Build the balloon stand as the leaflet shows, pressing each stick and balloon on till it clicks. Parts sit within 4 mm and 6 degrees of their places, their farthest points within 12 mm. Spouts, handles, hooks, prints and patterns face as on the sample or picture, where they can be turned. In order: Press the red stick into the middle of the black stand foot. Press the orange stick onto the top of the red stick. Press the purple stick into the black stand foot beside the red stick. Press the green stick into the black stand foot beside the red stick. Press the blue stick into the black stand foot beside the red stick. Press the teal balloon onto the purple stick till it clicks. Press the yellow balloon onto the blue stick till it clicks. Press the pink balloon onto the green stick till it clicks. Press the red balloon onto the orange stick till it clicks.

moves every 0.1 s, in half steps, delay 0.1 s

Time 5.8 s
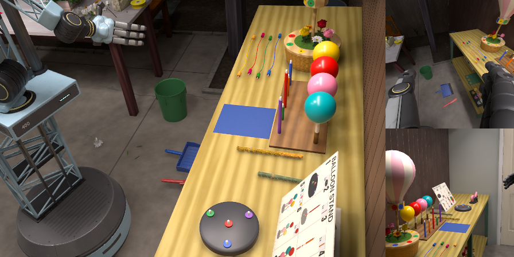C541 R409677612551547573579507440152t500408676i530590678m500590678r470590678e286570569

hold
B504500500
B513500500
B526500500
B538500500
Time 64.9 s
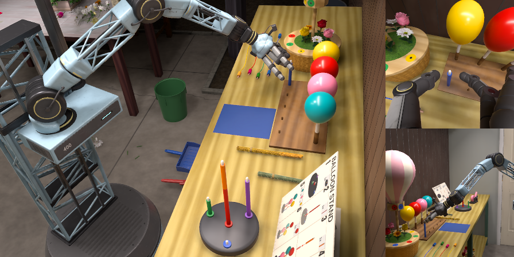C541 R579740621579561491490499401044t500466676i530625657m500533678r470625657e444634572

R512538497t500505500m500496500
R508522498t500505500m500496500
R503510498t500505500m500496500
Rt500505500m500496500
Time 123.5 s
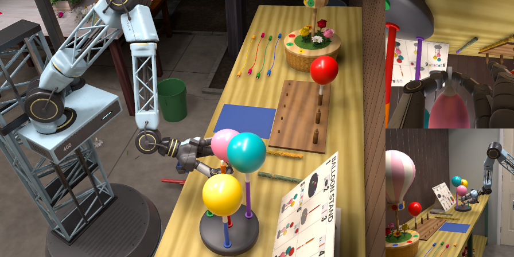C541 R499740466590541483519500598004t500485674i530594676m500512677r470594676e438614541

R434490421500514500500
R441486426500510500500
R453488442500506500500
R468492459500504500500e502500476
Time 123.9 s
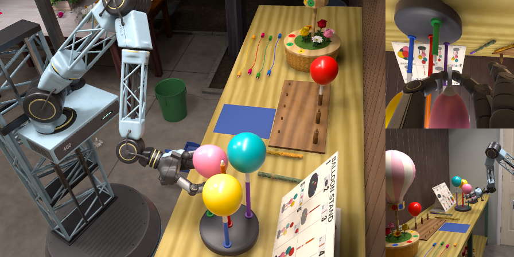C541 R485738449587541475528499596004t500485674i530594676m500512677r470594676e437613530

R485496479
hold
R500500500498502501500
hold
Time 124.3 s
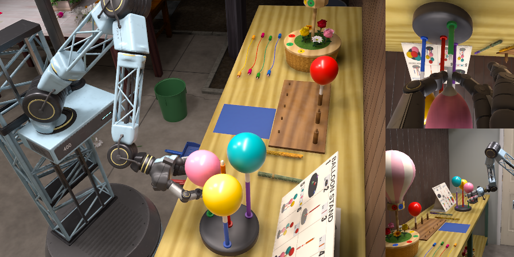C541 R481737443587541473530499596005t500485674i530594676m500513677r470594676e438613527

hold
Rm500459474
R500500500502500499500
R502508499503500498500
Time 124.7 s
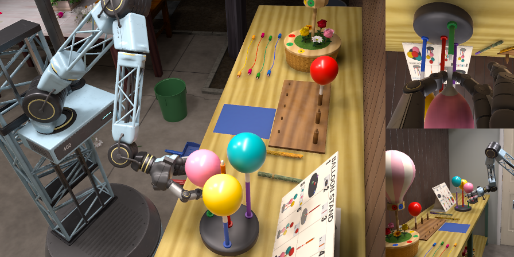C541 R481737444587542472530500595006t500484674i530594676m500514677r470594676e438613527

R503516498506500499500
R503518498506500499500
R499514498
R499514498
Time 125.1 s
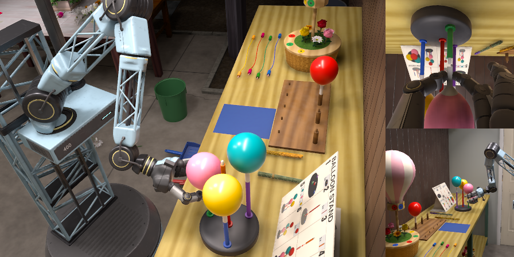C541 R482739443587542474530496595006t500484674i530594676m500514677r470594676e439615525

R500514500
hold
R500502500
hold
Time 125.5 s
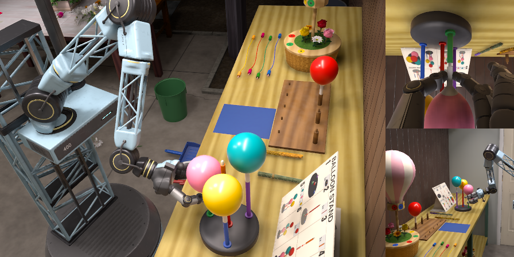C541 R481742443587542474530496595006t500484674i530594676m500514677r470594676e441617524

hold
R500508500
R500516500
R500522500
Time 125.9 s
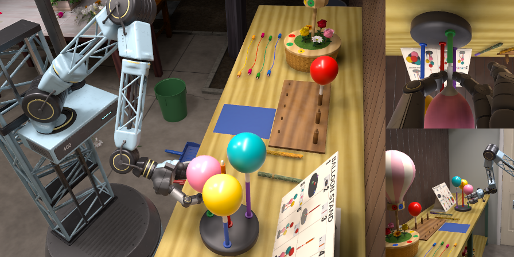C541 R481742443587542474530496595006t500484674i530594676m500514677r470594676e441618524

R498522501
R498524501
R500530500
R501530502
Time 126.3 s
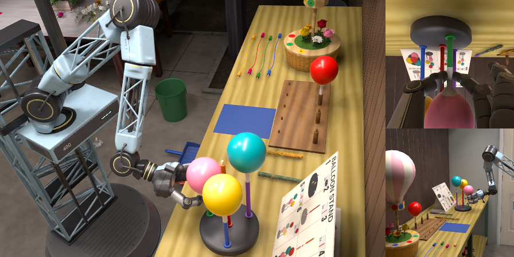C541 R481744443588540474530496595006t500485674i530594676m500514677r470594676e444621523

R501530502
hold
hold
R501516502t500513495m500477490
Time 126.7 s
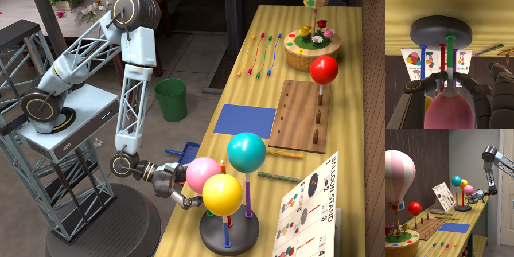C541 R481745443588539474530496595006t500485674i530594676m500514677r470594676e444622522

R502504503t500499500m500499500
R503504501m500499500
Rm500500499
R502504499t500500499
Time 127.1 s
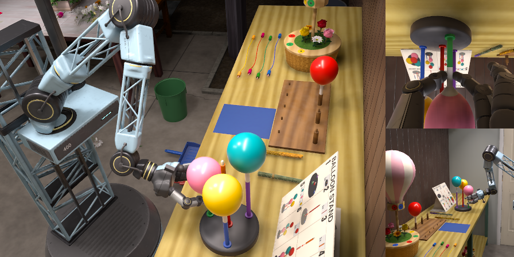C541 R481745443587541474530496595010t500483675i530594676m500516678r470594676e443620523

Rt500499500i500502499m500501500r500502499
Rt500495500i500506497m500505500r500506498
R497500502t500489501i500516491m500510500r500517491
R483498506t500484501i500517491m500513500r500520489
R465496512t500485501i500516490m500512500r500519488
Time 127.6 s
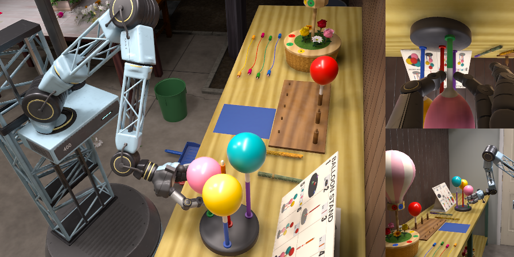C541 R481745444587542474530496595019t500478675i530601673m500521678r470601673e443620523

R455498518500498500500t500487501i500514490m500511501r500514490
R460500526500496500500t500493500i500511491r500508493e501502502
R478506546501494502500i500508493r500505496
R502512566499490503500t500499500m500502500r500503497
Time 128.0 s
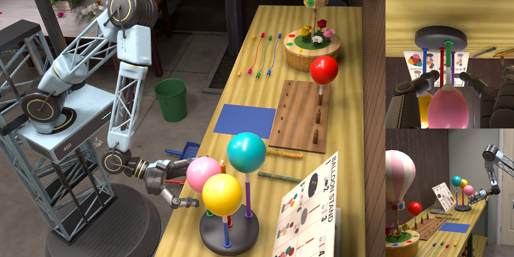C541 R473744447587542475529496596048t500463676i530620661m500534678r470622660e442619522

R530516580499486503500r500505496
R548518588500482504500i500501499
R562518591501478506500r500503497
R567516588500476507500i500501500e497498558
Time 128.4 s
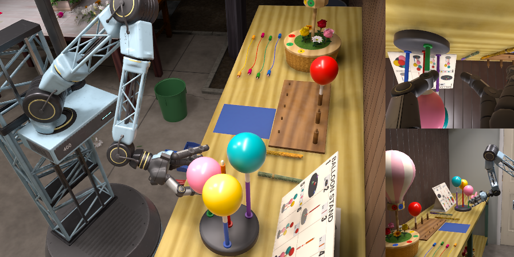C541 R478747464588544483520497598051t500462676i530624657m500536678r470624658e442619531

R569514584499476505500e496500556
R571512583500478504500e495500550
R573510582501480502500
R574510581500482500500
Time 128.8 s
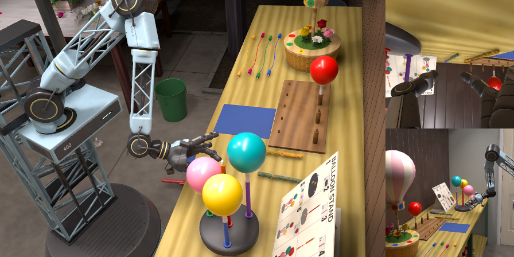C541 R493751482588547498504498600051t500462676i530625656m500536678r470625657e441619543

R576510580498484501500
R576506580499486498500
R576504580501490497500e496510547
R578506579501492497500e497514549
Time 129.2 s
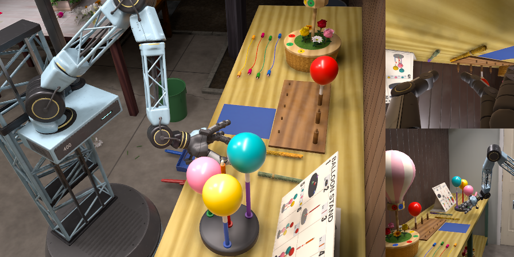C541 R511753502588547509491498600051t500462676i530625657m500536678r470625657e440620555

R578504579498492497500e497514546
R577500577500494496500e497514542
R578498579500496496500
R579500581500496496500
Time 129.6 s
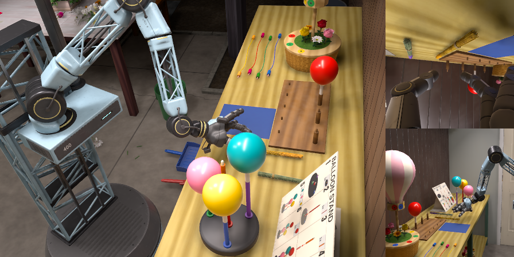C541 R528753519588545513486499599051t500462676i530625657m500536678r470625657e439623564

R580498578501496495500
R579496576501498495500
R579494576500498496500
R577492577500500496500e499522540
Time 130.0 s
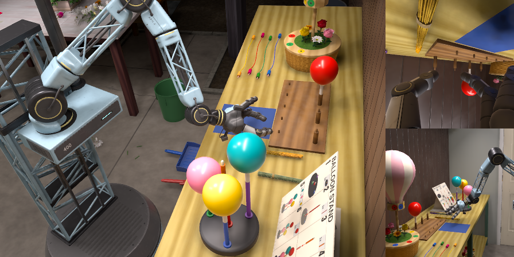C541 R545753536590542515483499599051t500462676i530625657m500536678r470625657e439627571

R579490576500500496500e499524540
R580490578500498496500e500526535
R579488576
R580488575501500495500
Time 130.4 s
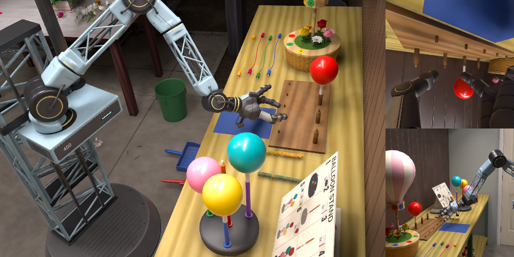C541 R560752550590539516482500598051t500462676i530625657m500536678r470625657e439631577

R580486575
R581490573500500496500
R581492565
R578498556501500497500
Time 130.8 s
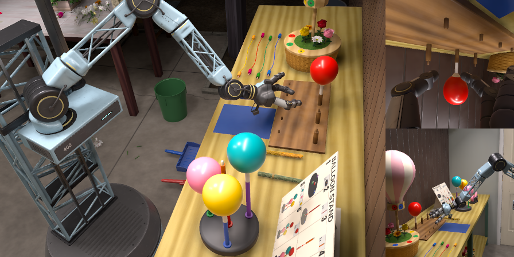C541 R579749569592537517482500598051t500462676i530625657m500536678r470625657e441640583

R567502537501500497500
R548506518
R525502503
hold
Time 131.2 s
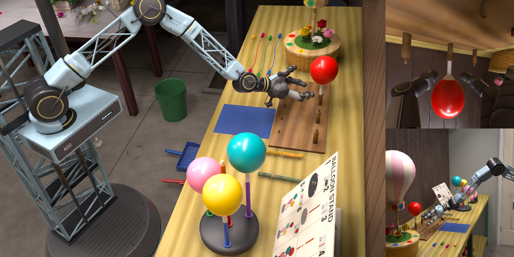C541 R591750576592536517482500598051t500462676i530625657m500536678r470625657e444646583

hold
hold
hold
hold
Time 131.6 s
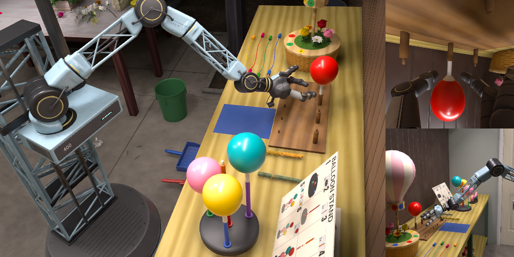C541 R592750576592536517482500598051t500462676i530625657m500536678r470625657e445647583

hold
R501498497
hold
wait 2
R515504502t500503500m500496500
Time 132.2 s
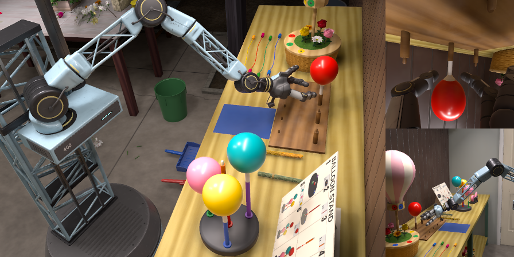C541 R592750576592536517482500598051t500462676i530625657m500536678r470625657e445647583

R535506507t500505500m500494500
R547510509
R549508508t500505500m500494500
R542506508t500505500m500494500
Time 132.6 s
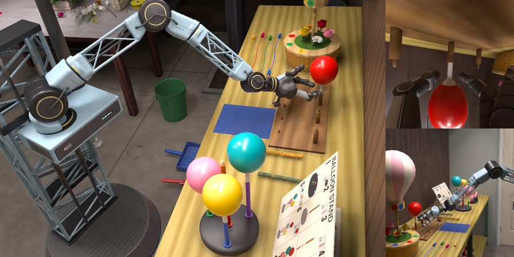C541 R600751577592536516482500598041t500466676i530625657m500531678r470625657e448651581

R532506507t500505500m500494500
R516502504t500505500m500494500
R504500500t500505500m500494500
Rt500505500m500494500
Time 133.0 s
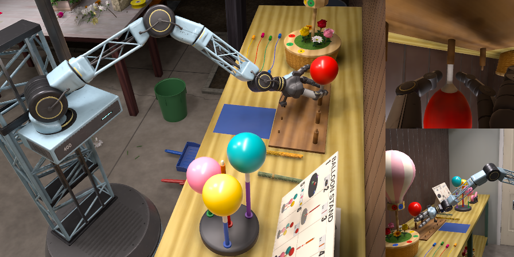C541 R606752578592536516482500598029t500471676i530625657m500524678r470625657e451656579

Rt500505500m500494500
Rt500505500m500494500
Rt500505500m500494500
Rt500505500m500494499
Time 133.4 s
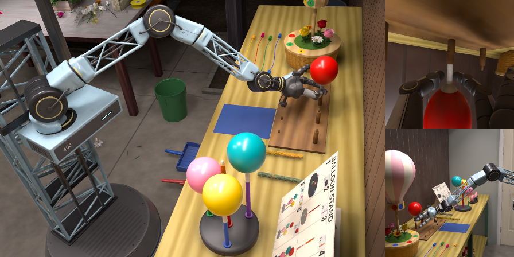C541 R605752578592536517482500598016t500477676i530625657m500517678r470625657e451656579

Rt500505500m500498499
Rt500504500
Rt500505498i500499501m500490496r500499501
Rt500515493i500496503m500473487r500493506
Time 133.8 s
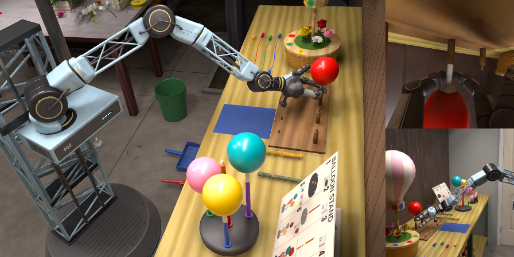C541 R605752578592536517482500598011t500481676i530625657m500515678r470625657e451656579

Rt500524487i500493506m500459476
Rt500527486i500492506m500458474r500492506
Ri500492506m500458474r500492506
Ri500492506r500492506
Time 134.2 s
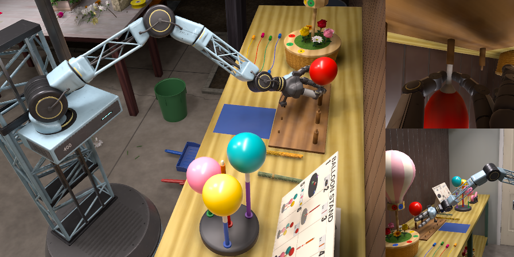C541 R606752578592535517482500598005t500483675i530617663m500512677r470617663e451656579

Ri500492505r500492505
Ri500492505m500460475r500492505
Ri500492505r500492505
R500496500i500492505r500492505
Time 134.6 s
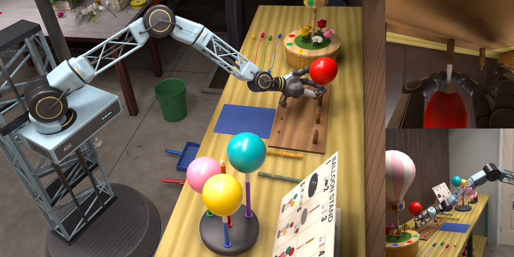C541 R605752578592536517482500598005t500483675i530606670m500511677r470606671e451656579

R500484500i500492505r500492505
R500468500
R496456498
R494454494
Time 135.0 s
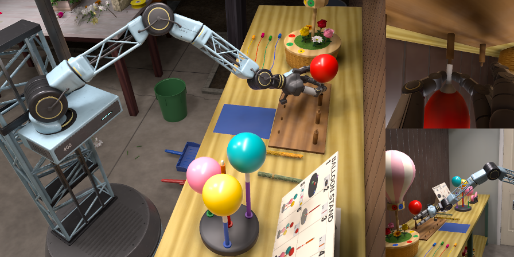C541 R605747578592535517482500598006t500482675i530599675m500512677r470598675e450652578

R483446480500498500500
R470438466
R455432448
R443434436
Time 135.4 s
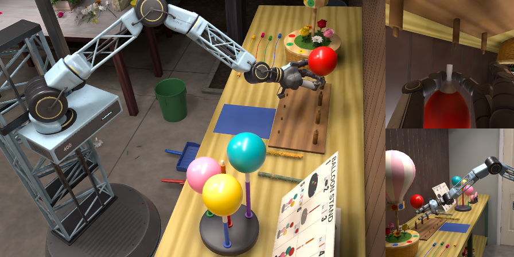C541 R601736573592535517481500598006t500482675i530598675m500512677r470598675e447643576

R436442429500498500500
R431448425
R430452423500498500500e464428463
R430454423e464432463
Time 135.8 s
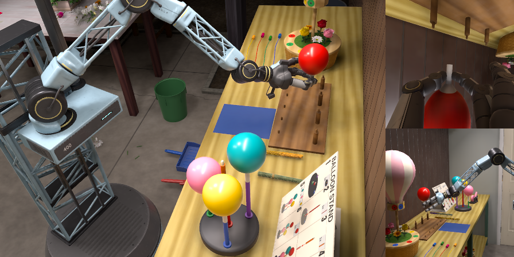C541 R587724558592535518480500598006t500482675i530598675m500512677r470598675e440626569

R429456421501498502500e464436459
R429460421e462440453
R428460422500496500500e461442451
R426462423
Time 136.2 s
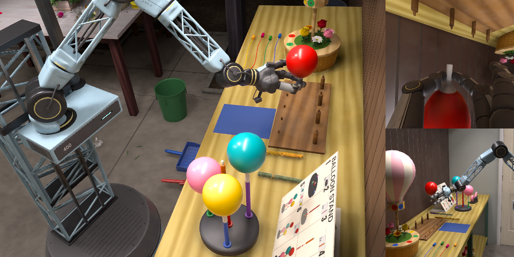C541 R572715542592535519479500598006t500482675i530598675m500512677r470598675e432612560

R427462420
R427462420500498500500
R427462420
R425464421501496502500
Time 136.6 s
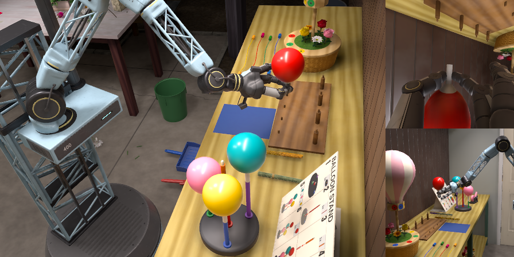C541 R555706524592534521478500597006t500482675i530598675m500512677r470598675e421598548

R424464424
R425464421500496500500e456462459
R424464420
R425466421
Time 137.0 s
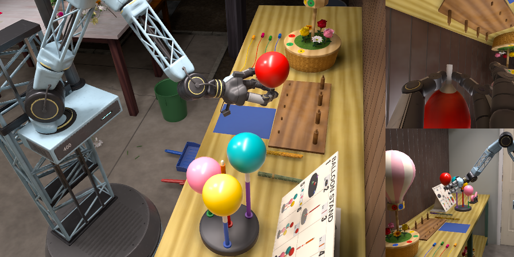C541 R541699510591535523475500597006t500482675i530598675m500512677r470598675e413592541

R426466419500498500500
R426466419500496500500
R427466420501496502500
R426466419501496502500e461480465
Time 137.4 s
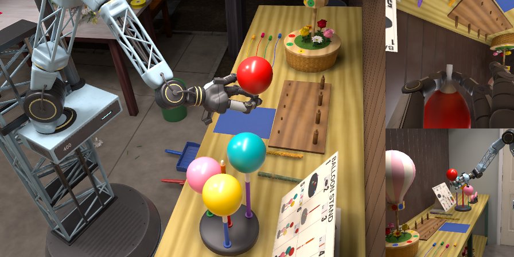C541 R525692494591534525474500597006t500482675i530598675m500512677r470598675e404585532

R427466418e465484469
R431468416500496500500e469486467
R431470413e475490466
R434472409500496500500e482494466
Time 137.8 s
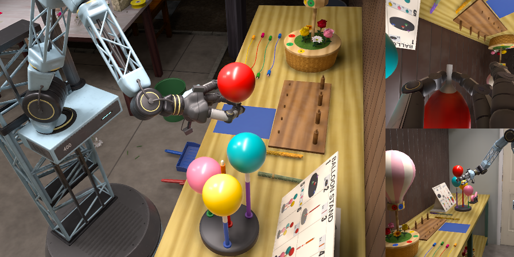C541 R510685477590534527472499596006t500482675i530598675m500512677r470598675e395581525

R439476406e495500464
R446480402e505506462
R454486397498498501500e524514458
R467494394
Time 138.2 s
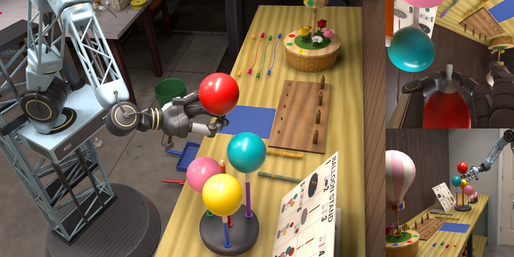C541 R497680457589535528470499595006t500482675i530598675m500512677r470598675e393581517

R486506394500498500500
R499514401
R508516420500498500500
R509514445
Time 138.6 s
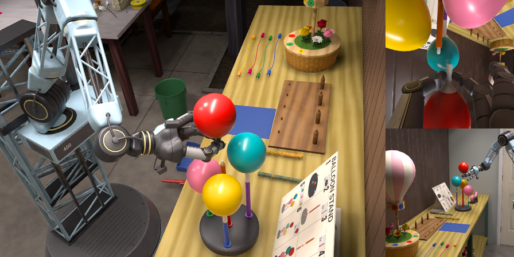C541 R495681436589535530468499595006t500482675i530598675m500512677r470598675e403588506

R505508474
R502502492
hold
hold
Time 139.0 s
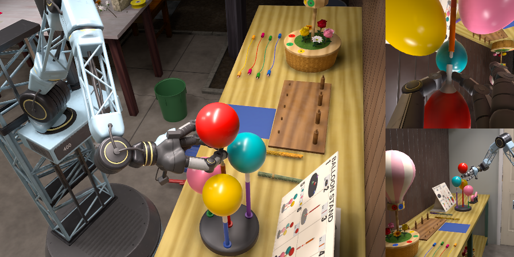C541 R496683430589535530468499595006t500482675i530598675m500512677r470598675e408592501

hold
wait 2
R501500502
hold
hold
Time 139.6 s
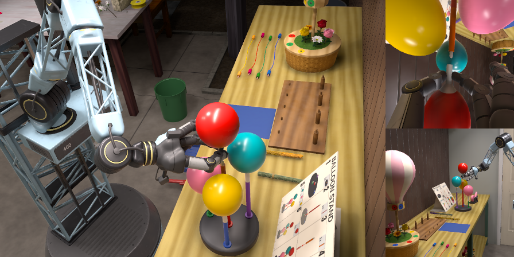C541 R496683431589535530468500595006t500482675i530598675m500512677r470598675e408592501

hold
R499508503498500501500
R500516504497500502500
R500520504
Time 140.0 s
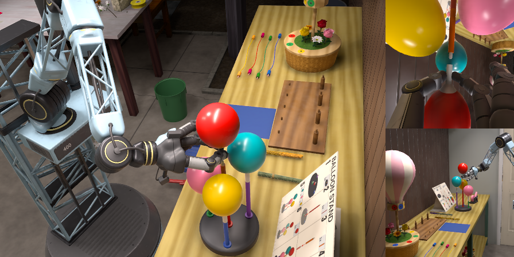C541 R496684431589536530468500595006t500482675i530598675m500512677r470598675e408592501

R499516503499500503500
R500514500
R500512500
R500510500
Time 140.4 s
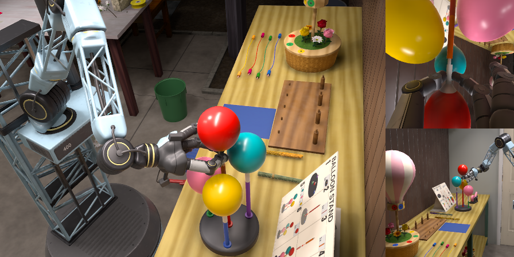C541 R496687432588537529468501595006t500482675i530598675m500512677r470598675e409592501

hold
hold
hold
R500508500
R500516500
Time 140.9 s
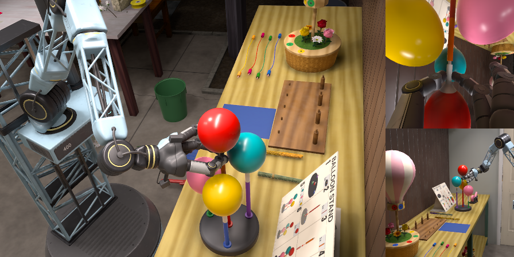C541 R496688432588537529468500595006t500482675i530598675m500512677r470598675e410593501

R500522500
R500520500
R498524501
R501530502
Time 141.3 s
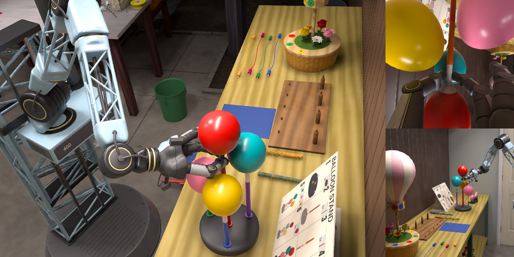C541 R496691431588536529468501595006t500482675i530598675m500512677r470598675e411594499

R503530501
R503530501
Re517514501
hold
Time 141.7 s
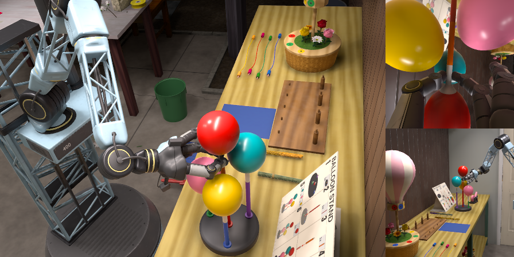C541 R496691431589536529468502595006t500482675i530598675m500512677r470598675e411594499

hold
hold
R505516501
R505506501
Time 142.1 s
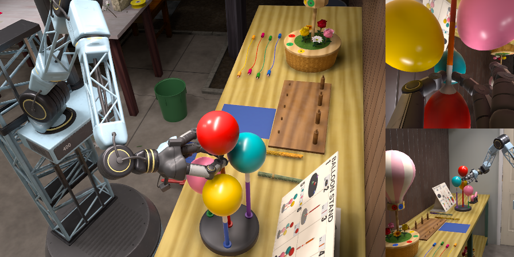C541 R495691431589536529468502595006t500482675i530598675m500512677r470598675e412595499

R505506501
R503506501
hold
R500506500
Rt500520491m500468482
R500504500t500507497m500488495
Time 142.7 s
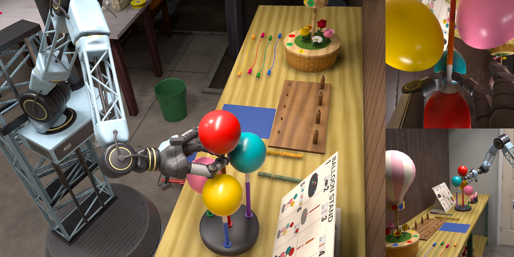C541 R496691432588537529468501595008t500481675i530598675m500512678r470598675e412594500

R500502500t500499500m500500501
Rm500501500
hold
Rt500500499m500500499
Rt500498499m500502499
Rt500492500i500509495m500508499r500509495
R497500499t500487501i500515491m500515500r500515491
R483498494t500486501i500515490m500515501r500519487
